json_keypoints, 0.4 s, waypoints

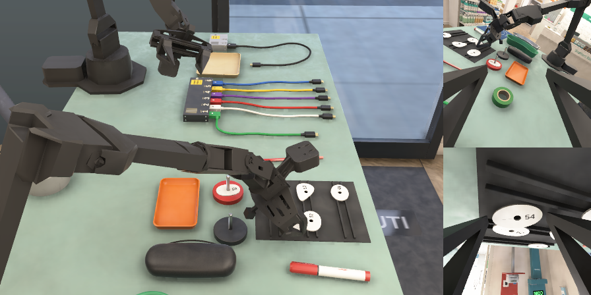R 518 -146 18, 55 15 -82, -31 95 -3, 66. L 309 180 176, 16 -97 -18, -90 -22 37, 66. Camera 369 -737 647, 2 79 -61, 100 -3 -1
{"right": {"points": [452.4, -164.3, 117.2, 531.5, -187.1, 19.9, 505.1, -105.8, 17.0]}, "left": {"points": [289.5, 296.5, 197.5, 270.0, 170.6, 192.2, 347.6, 189.3, 160.0]}}

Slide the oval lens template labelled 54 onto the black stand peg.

{"right": {"points": [451.0, -159.9, 116.8, 528.0, -176.4, 19.3, 505.6, -107.6, 16.8]}, "left": {"points": [289.6, 296.6, 197.5, 270.2, 170.7, 192.4, 347.7, 189.4, 160.2]}}
